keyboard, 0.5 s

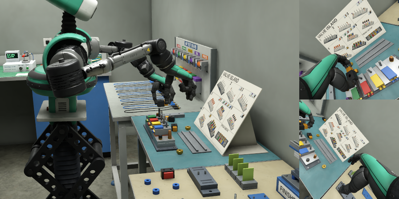R 97 329 1288, 1 100 0, 86 -1 51, 82, tips 15 -2 124, 24 95 126, 7 95 125, -10 40 66, -21 39 59. L 50 423 1615, 0 100 0, -99 0 -13, 42, tips 14 -18 124, 24 -75 125, 7 -75 125, -10 -43 56, -22 -42 51. Base. Camera 582, -1 25 97, 100 2 0

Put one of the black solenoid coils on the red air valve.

L> d1 f2 s3 q1 x15 thumb 1 0 0
